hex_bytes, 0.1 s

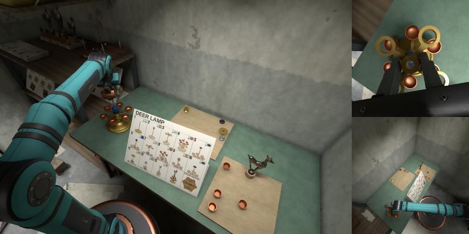R -344 536 801, -9 91 41, 97 -1 24, 31. Camera 805, 2 67 74, 100 -2 0

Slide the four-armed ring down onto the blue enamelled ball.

7EE7EC826800800800D37
